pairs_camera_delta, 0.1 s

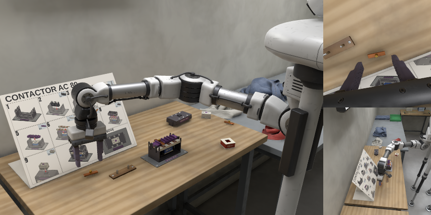R -236 171 1038, -2 93 37, -85 17 -49, 63. Base. Camera 1465, 2 -93 -37

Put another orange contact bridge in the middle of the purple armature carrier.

position x=+1 y=+11 z=+4 rotation rx=+0.0 ry=+0.1 rz=+0.1 | base forward=+0 left=+0 turn_left=+0.0
